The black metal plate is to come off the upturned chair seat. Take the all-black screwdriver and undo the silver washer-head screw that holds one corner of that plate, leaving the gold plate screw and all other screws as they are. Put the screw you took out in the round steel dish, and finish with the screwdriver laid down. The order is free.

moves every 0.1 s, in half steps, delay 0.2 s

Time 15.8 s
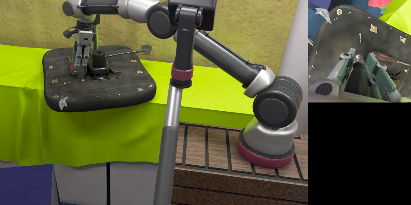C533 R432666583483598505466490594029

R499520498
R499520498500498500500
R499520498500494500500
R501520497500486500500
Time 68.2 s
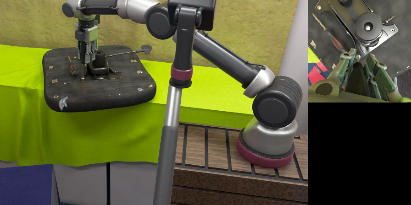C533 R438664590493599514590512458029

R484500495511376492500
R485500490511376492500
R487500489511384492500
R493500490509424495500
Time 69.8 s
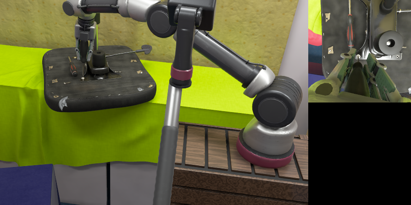C533 R437662590491599515597512480029

R516498487489622508500
R514498484489622508500
R510498481487622509500
R508496480487622509500
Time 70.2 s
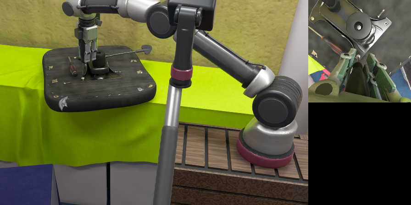C533 R440663588497599511545512411029

R505496479489624508500
R500496479489624508500
R496496480489622508500
R492496484488622511500
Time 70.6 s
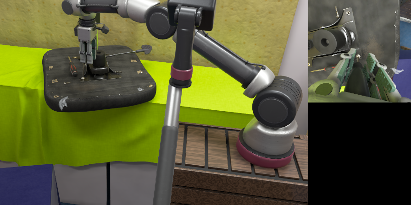C533 R440663584498600505459503409029

R488496486489622510500
R487494489489622510500
R484494491487622509500
R484494495487624509500
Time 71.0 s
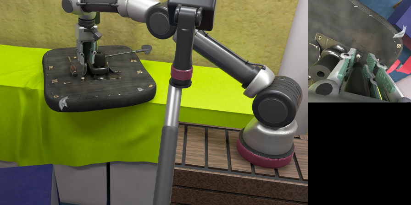C533 R438663581493600500404493473029

R485494501489624508500
R485492506489622510500
R486492507489622510500
R489494510489622510500
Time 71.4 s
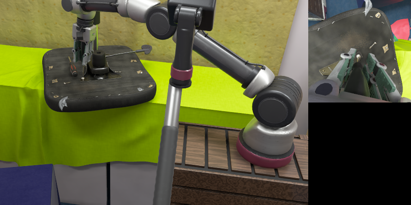C533 R434663582487599500419489558029

R493494513489622510500
R497492515489622510500
R499494514489614508500
R500504509494574506500
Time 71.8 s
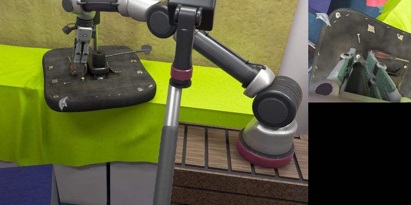C533 R432662585483598506494493600029

R501510502498522501500
R502506490505456497500
R502502483510406493500
R506502481511382492500
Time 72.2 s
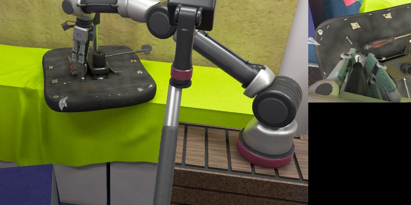C533 R432663586483598507514495599029

R510504481511376492500
R514502484511376492500
R516504487511376490500
R518504491512376489500
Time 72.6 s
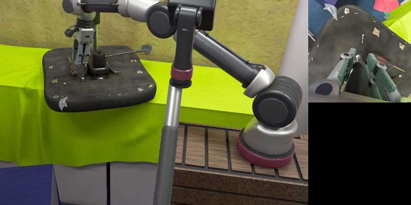C533 R433664582484599502434488575029

R520504494513374491500
R521502498513374491500
R521502500511376490500
R519502506512376489500
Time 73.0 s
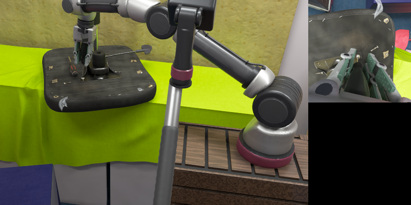C533 R437664581491600500401491495029

R516502509513376491500
R513502511513376491500
R510500515513376491500
R506500515513374491500
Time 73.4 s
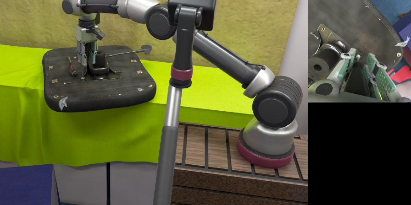C533 R440664583496600503440500420029

R504500516513374491500
R499500514513376491500
R494500514513376491500
R490498512513376491500
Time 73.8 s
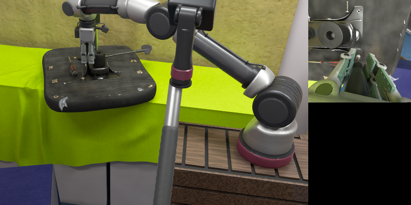C533 R440664587497600509524510403029

R488498511513376491500
R486498507513376491500
R484500504513374491500
R484500499513374491500
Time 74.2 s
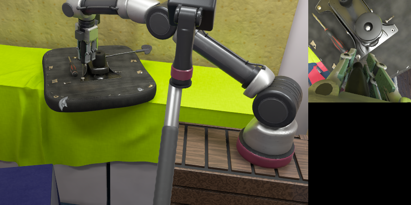C533 R438664590493599514590512458029

R484500495513376491500
R484500491513376491500
R487500489511384492500
R494500492507424496500
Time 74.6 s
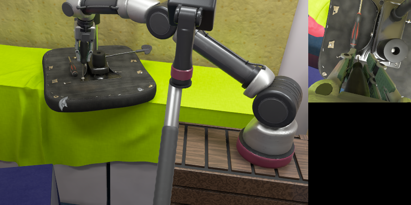C533 R434663589487598514590506544029

R500502496504468498500
R501502497
hold
R501500497
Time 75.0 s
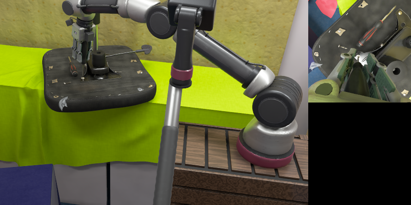C533 R433663588485598512570502571029

R503494496
R504486498499506503500
R510486502496548505500
R514490506490594507500
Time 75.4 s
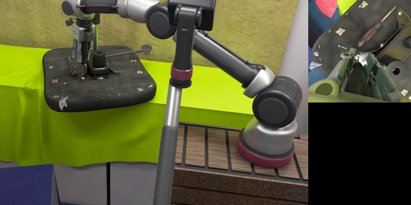C533 R433663588484598512571503570029

R516496505489618508500
R520496503489622508500
R520498499489622508500
R520498496489622508500
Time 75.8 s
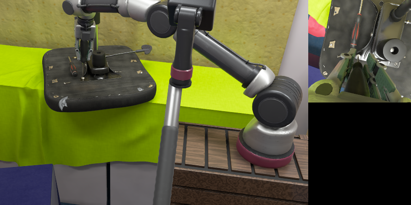C533 R436662590489598514599511501029

R519498490489622508500
R518496486489622508500
R514498484489622508500
R511498483489624508500
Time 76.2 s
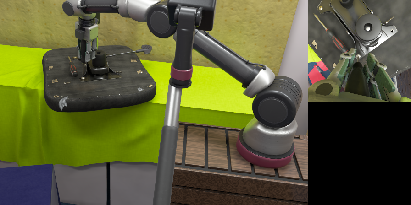C533 R439662588495599512564513424029

R508498480487624509500
R503496480487622509500
R499496480489622508500
R496496480489622508500
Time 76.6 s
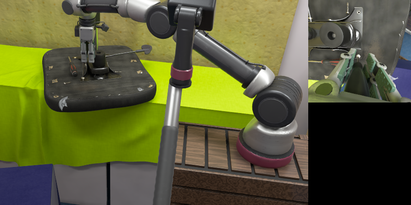C533 R441663585497600506480505402029

R492496481487622509500
R490496485488622511500
R485494490489622510500
R485492492489622508500
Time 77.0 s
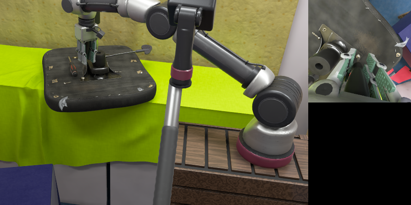C533 R439663582494600500412495453029

R484494495487624509500
R484494499489624510500
R484492504489622510500
R488494507489622508500
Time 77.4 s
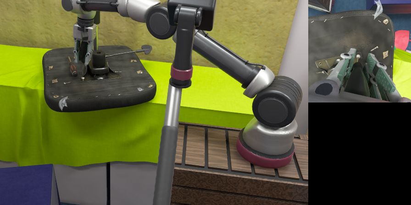C533 R435662581488599500408489539029

R490494512489622508500
R491494514489622510500
R497492515489622510500
R500494513489616510500
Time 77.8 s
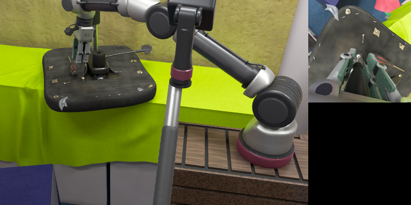C533 R432662584483599504472491596029

R500502509494574506500
R501510502498520501500
R501508493505456497500
R502502483510408493500
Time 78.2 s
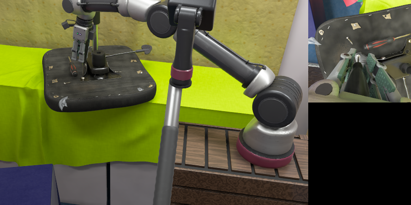C533 R432663586483598508524496597029

R506502481511382492500
R510502481511376492500
R514502484511376492500
R515502485512376489500
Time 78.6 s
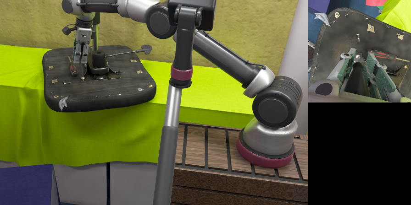C533 R433663583483599503452489587029

R518502491512376489500
R520502494511376492500
R521502498511376492500
R521502500513374491500
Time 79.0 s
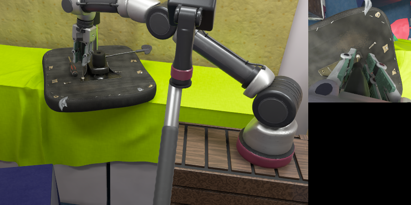C533 R436664581489599499402489518029

R518502504513374491500
R516502509512376489500
R514500513512376489500
R510500515513376491500
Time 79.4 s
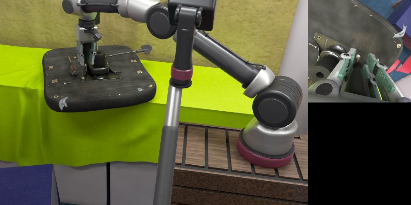C533 R439664583495600502424497435029

R506500515513376491500
R502500517513376491500
R499500514513376491500
R494498514513376491500
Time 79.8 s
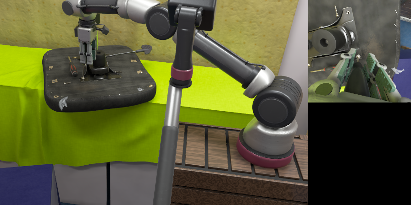C533 R440664586498600508502508400029

R490498512513376491500
R488498511513374491500
R486498507511374492500
R484498504511376492500
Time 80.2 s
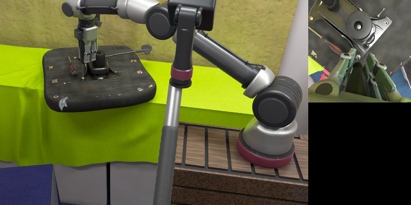C533 R438663589494599513578512439029

R483498498513376491500
R483498493514376493500
R485500490511376492500
R487500489510384493500
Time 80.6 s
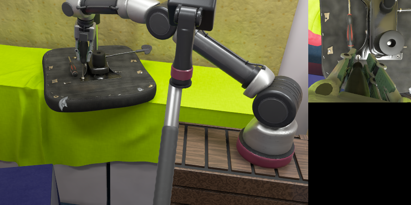C533 R435663589488598514597508523029

R493500490507424496500
R497500495504468498500
R501500497
hold
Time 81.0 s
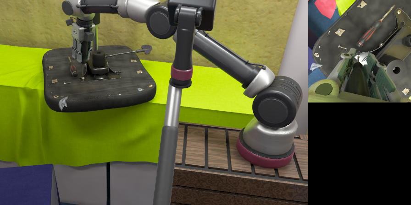C533 R433663588485598512571502571029

hold
R504492498
R504486498501508502500
R508486503496548505500
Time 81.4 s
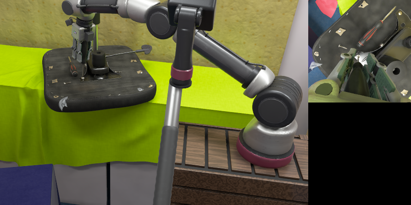C533 R433663588485598512570502571029

R514490504490592507500
R519496506489616508500
R520496503489622508500
R520498499489624508500
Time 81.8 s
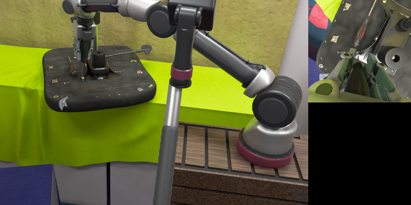C533 R435661589488598514597509524029

R520498494489624508500
R519498490489622508500
R516498487489622508500
R514498484489622508500
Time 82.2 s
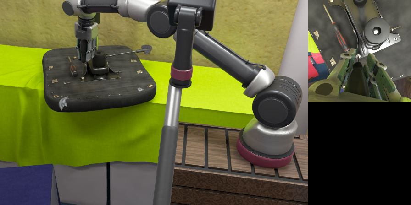C533 R439662589494599513579513440029

R510498481489622508500
R508496480487622509500
R505496479487624509500
R500496479489624508500
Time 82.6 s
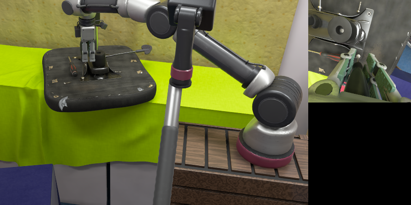C533 R441662586498600508503508400029

R497496481489622508500
R491496482489622510500
R488496486489622510500
R485494488488622511500
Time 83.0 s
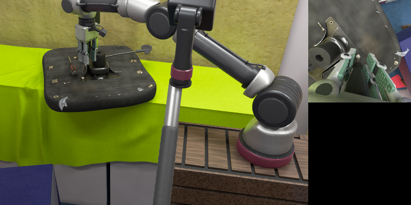C533 R440663582496600502424498435029

R485494492487622509500
R485492497487624509500
R485494501489624508500
R487492505489622510500
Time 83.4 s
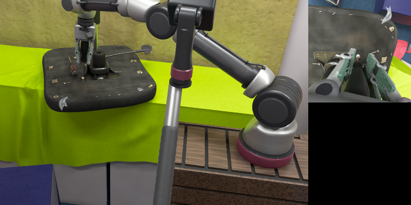C533 R436662581490599499402490517029

R488494507489622510500
R489492510489622510500
R491494514489622508500
R496494514489622508500
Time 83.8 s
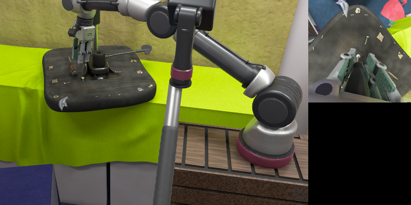C533 R433662583484599503452490587029

R499496514491614509500
R500502509495574507500
R501508502499522503500
R503508492504456495500
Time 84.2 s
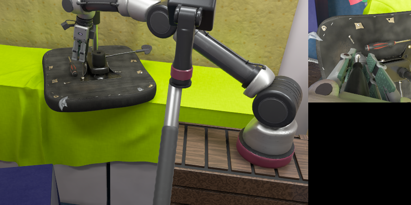C533 R432662586482598508524496597029

R502502483510406493500
R506502481511382492500
R510502481511376492500
R514502484511376490500
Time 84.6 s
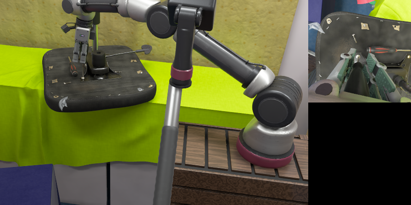C533 R432663584483598505473491596029

R515502485511376490500
R519502490511376490500
R521502493511376492500
R521502498511376492500
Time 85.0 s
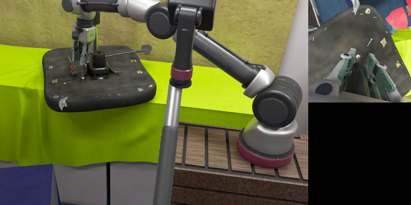C533 R435663581488599500409489539029

R521502500512376489500
R518502504512374489500
R516500509513374491500
R513500511513376491500
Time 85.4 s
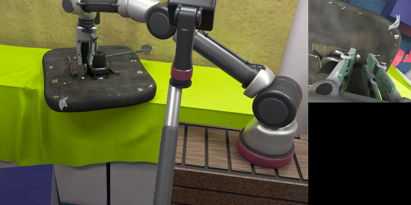C533 R439664582494600500412495453029

R512500514513376491500
R506500515513376491500
R502498517513376491500
R497498515513376491500
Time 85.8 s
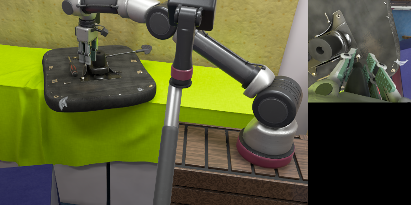C533 R441664585497600506480505402028

R494498514513376491500
R490498512513376491500
R488498511513374491500
R485498506511374492500
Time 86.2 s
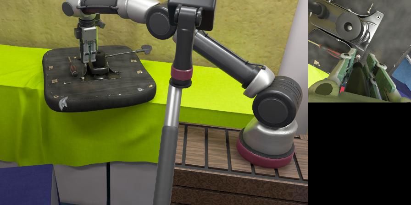C533 R439663589496599512563512423028

R484498504511376492500
R483498498513376491500
R484498495513376491500
R485498490511376492500
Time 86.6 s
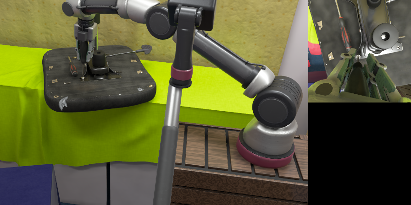C533 R436663590490598514599510501028

R487500489510384493500
R493500490507424496500
R499500494504468498500
R501500497
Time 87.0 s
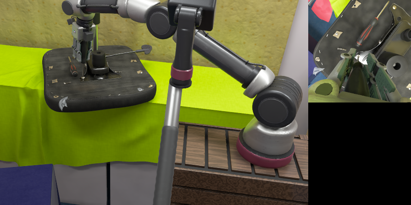C533 R433663588485598512572503569028

hold
hold
R504492498
R504486498501508502500
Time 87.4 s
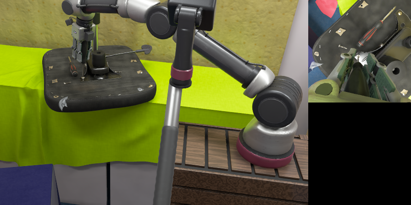C533 R433663588485598512570502571028

R508486503496548505500
R514492504490592507500
R519496506489616508500
R520496503489622508500
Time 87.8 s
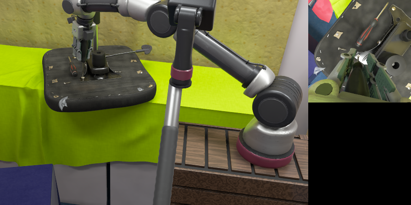C533 R434661589486598513589507544029

R520496499489624508500
R520498494489624508500
R519498490489622508500
R518498486489622508500
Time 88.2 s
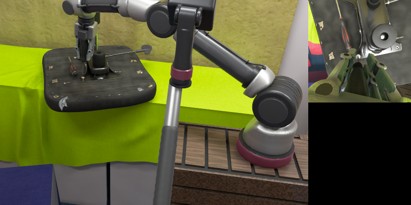C533 R438662590493599514590513458029

R514498484489622508500
R510498481489622508500
R508498480487622509500
R503496480487624509500
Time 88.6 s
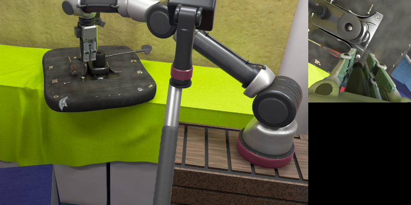C533 R440662587497599510525510404029

R499496480489624508500
R497496481489622508500
R492496481489622510500
R490494485489622510500
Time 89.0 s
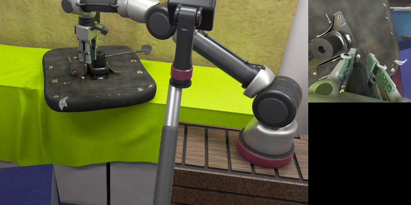C533 R440662583497600503440501420029

R485494488488622511500
R485494492487622509500
R485494497487624509500
R485494501489624508500
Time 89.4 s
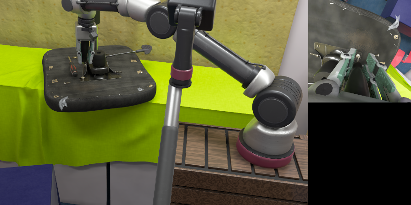C533 R437662581491600499401491495029

R485492506489622510500
R486492507489622510500
R489492510489622510500
R493494513489622508500
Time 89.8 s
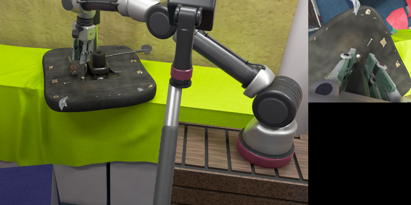C533 R433662582485599501434489574029

R496494514489622508500
R499496514490614507500
R500502509495574507500
R501508502499522503500
